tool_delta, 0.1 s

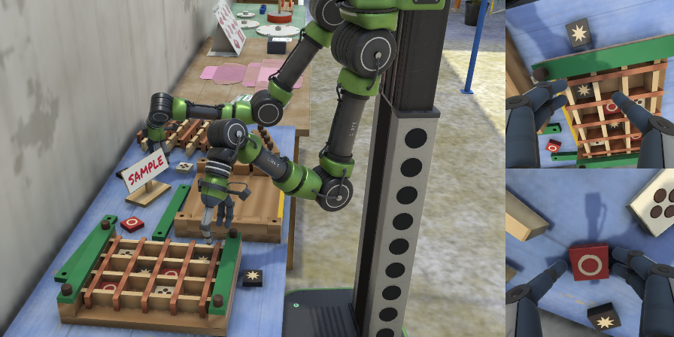R -330 894 1739, 0 100 0, 54 0 -84, 60, tips 0 -39 145, 12 38 146, -12 38 146. L -82 760 1113, 0 100 0, -38 0 -92, 59, tips 0 39 145, 12 -38 146, -12 -38 146. Base. Camera 914, 0 47 88, 100 -1 0

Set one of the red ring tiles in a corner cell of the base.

R500500501500500500494t500505500i500495500m500495500 L500500500t500500500i500500500m500500500 B500500500
